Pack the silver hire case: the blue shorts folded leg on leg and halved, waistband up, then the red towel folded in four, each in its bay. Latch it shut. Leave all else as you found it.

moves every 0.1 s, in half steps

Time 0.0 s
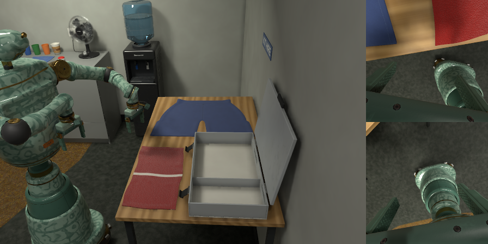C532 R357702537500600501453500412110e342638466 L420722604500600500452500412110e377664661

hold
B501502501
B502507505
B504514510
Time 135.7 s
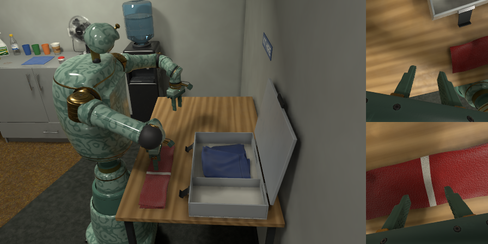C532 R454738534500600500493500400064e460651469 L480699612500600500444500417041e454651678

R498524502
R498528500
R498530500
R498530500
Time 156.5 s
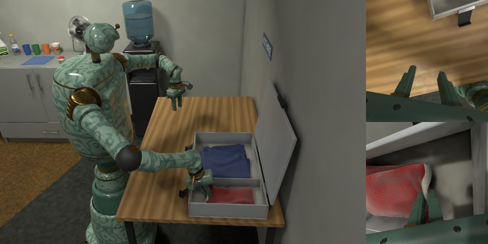C532 R514745484532595498406533507007e443659448 L480699612500600500444500417041e454651678

R475516502500500510500
R485508503
R494504501501500504500
hold
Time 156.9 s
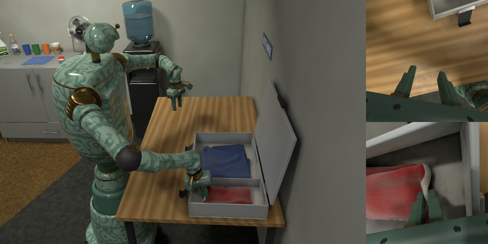C532 R511747484529596498405529507008e443660448 L480699612500600500444500417041e454651678

hold
R498492500
R496480499
R496472499501500504500
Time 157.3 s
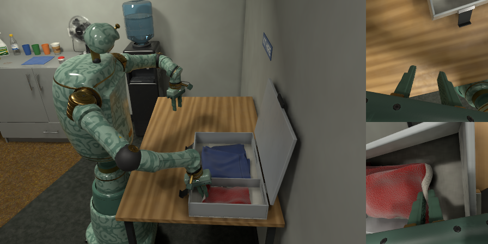C532 R511744484529596498404529507007e443658448 L480700612500600500444500417041e454651678

R498466498
R498462498501500504500
R498460498
R496458499499500504500
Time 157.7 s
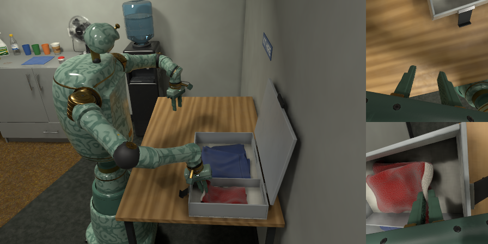C532 R511736484526596498404526507007e442654446 L480699612500600500444500417041e454651678

R496454499
R494452499
R492448498
R490446500
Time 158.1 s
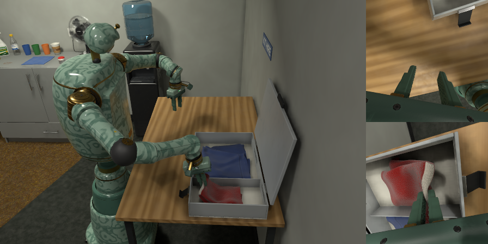C532 R509726483526597498404526507007e441649443 L480699612500600500444500417041e454651678

R490446500
R490446500
R492444498
R492444498500500500500
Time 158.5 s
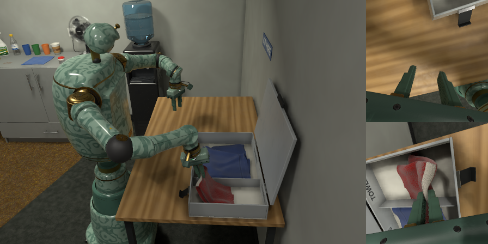C532 R508714483526597498404526507007e439643440 L480699612500600500444500417041e454651678

R492446498500498498500
R494450499
R498452498500500498500
R513452497499500496500
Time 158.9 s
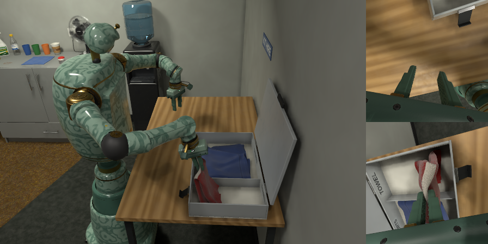C532 R507703483528596498404528507007e437638438 L480699612500600500444500417041e454651678

R530454496499500494500
R546460496500500492500
R553468494500500492500
R553478494500500492500
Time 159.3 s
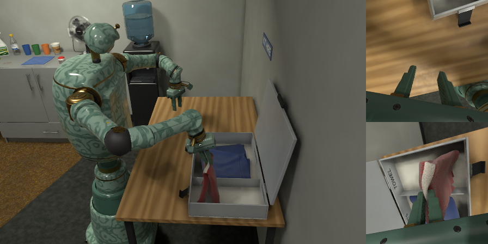C532 R517696482533595498406533507007e440635440 L480699612500600500444500417041e454651678

R550488495500500492500
R550494495498500491500
R548496495498500491500
R548496495500500492500
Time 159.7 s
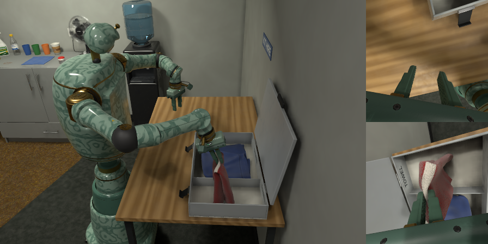C532 R528695480537593497407537507007e445636444 L480699612500600500444500417041e454651678

R546498494500500492500
R544498496500500492500
R542498497499500494500
R542498497499500494500
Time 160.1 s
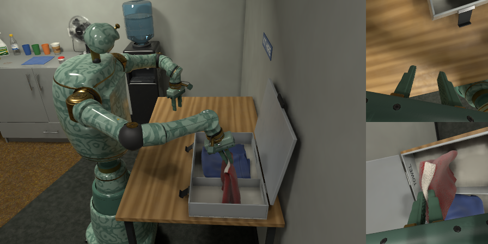C532 R537695480541591497409541507007e449637449 L480699612500600500444500417041e454651678

R538498496499500494500
R521498497
R507496497499500496500
hold
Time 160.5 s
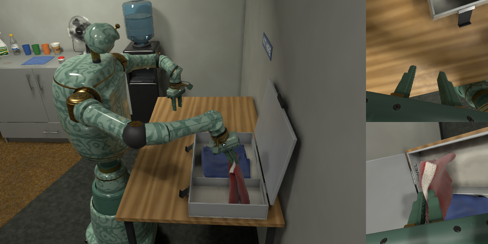C532 R542695479543590497410543507007e452638452 L480700612500600500444500417041e454651678

hold
hold
R500500502
hold
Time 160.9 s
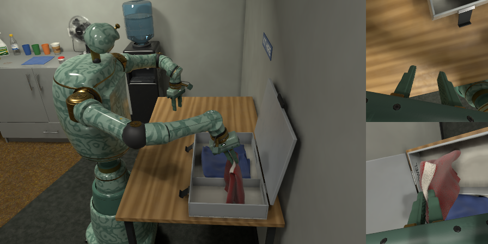C532 R542695479543590497410543506007e451638452 L480700612500600500444500417041e454651678

hold
R498498500
hold
hold
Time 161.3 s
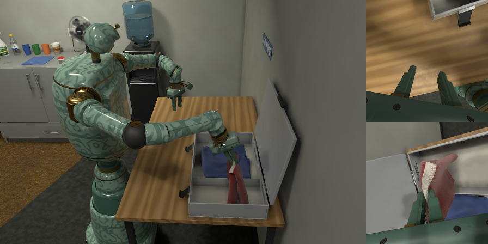C532 R541695479543590497410543506007e451638452 L480699612500600500444500417041e454651678

hold
hold
hold
hold
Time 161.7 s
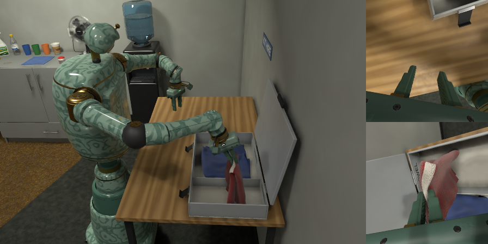C532 R541695479543590497410543506007e451638452 L480699612500600500444500417041e454651678

hold
hold
hold
hold
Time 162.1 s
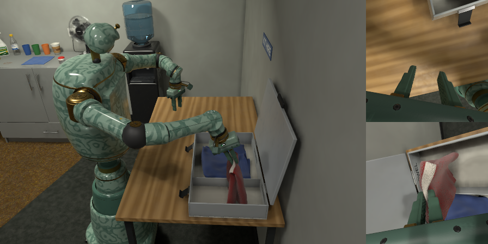C532 R541695479543590497410543506007e451638452 L480699612500600500444500417041e454651678

hold
hold
hold
hold
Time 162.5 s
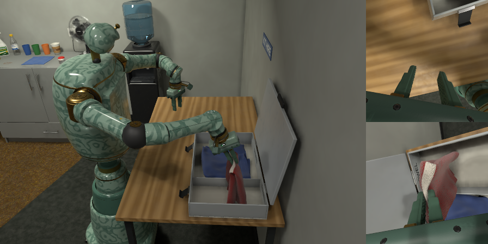C532 R541695479543590497410543506007e451638452 L480699612500600500444500417041e454651678

hold
hold
hold
hold
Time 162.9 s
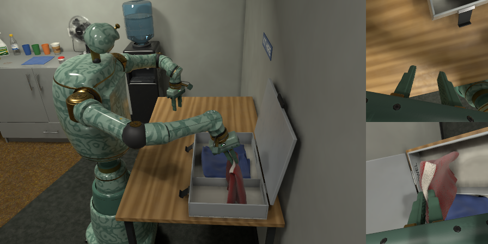C532 R541695479543590497410543506007e451638452 L480699612500600500444500417041e454651678

hold
hold
R523500497499500494500
R550500497498500489500
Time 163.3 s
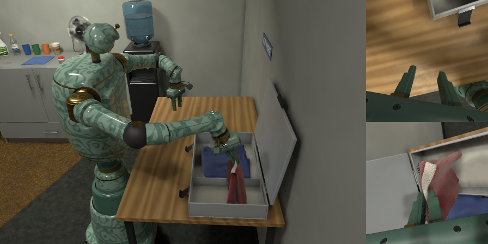C532 R545695479545589497411546506007e452638453 L480699612500600500444500417041e454651678

R566502497499500487500
R573502494499500485500 L500500502
R567502493499500485500
R559502495499500487500
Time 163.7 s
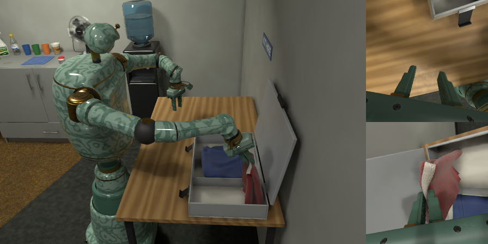C532 R559696478553585496415553506007e459641463 L480700612500600500444500417041e453651678

R540502497
R515504499
R462520504500500502500
R410536506500500508500
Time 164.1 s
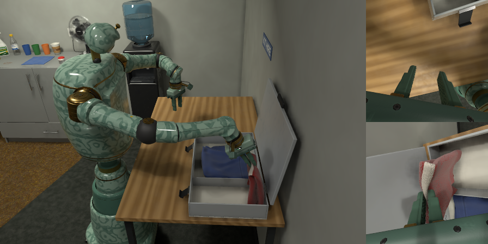C532 R557699479552585496415553506007e460643465 L480700612500600500444500417041e453651678

R379574509501500515500
R367620515502500519500
R371642518501500523500
R383634516501500523500
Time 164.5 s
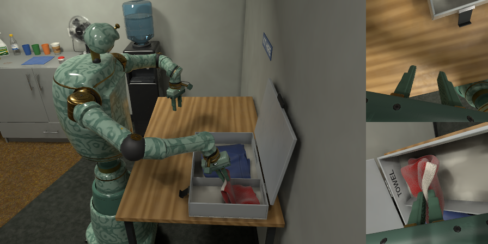C532 R531723481541591497409541506007e448649450 L480700612500600500444500417041e453651678

R400614514502500519500
R415596511502500517500
R434574510501500515500
R451554507502500511500
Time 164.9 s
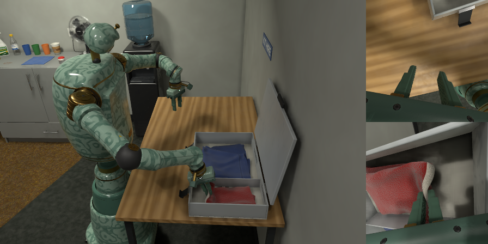C532 R514742484531595497405531507007e444657448 L480700612500600500444500417041e453651678

R468534505501500506500
R479522501501500506500
hold
R496504499501500504500
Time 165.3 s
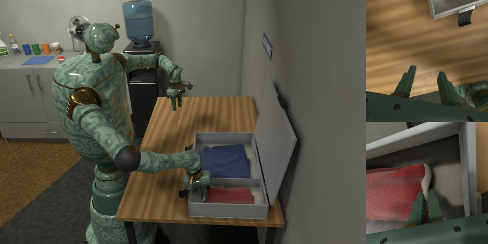C532 R511746484528596498404528507007e442660448 L480700612500600500444500417041e453651678

hold
hold
R498500502500500500517
hold
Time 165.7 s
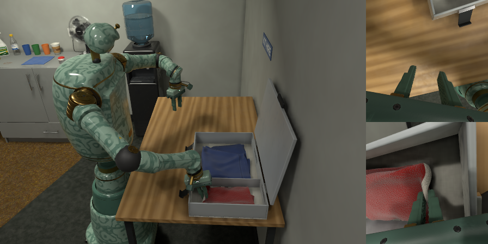C532 R511746484528596498404528507007e442660448 L480700612500600500444500417041e453651678

hold
hold
hold
hold
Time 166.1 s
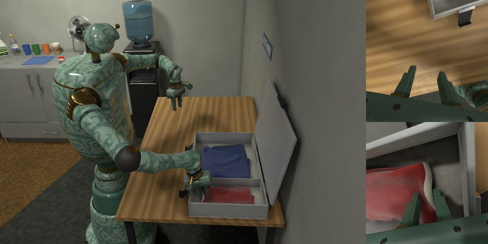C532 R510746484528596498404528507024e442660448 L480700612500600500444500417041e453651678

hold
R498496500500500502500
R496492501501500504500
R489486502501500506500
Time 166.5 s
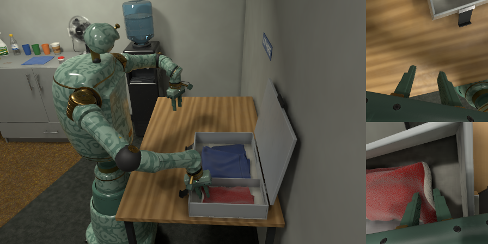C532 R510745484526597498404526507024e443659448 L480700612500600500444500417041e453651678

R485480501500500508500
R484472500500500508500
R483464502502500509503
R485454501502500509500
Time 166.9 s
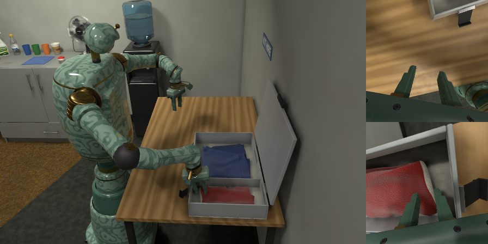C532 R506739484520598499402520507027e442655446 L480700612500600500444500417041e453651678

R494442501501500506503
R506434501500500502500
R522432503499500496504
R540436503498500489500
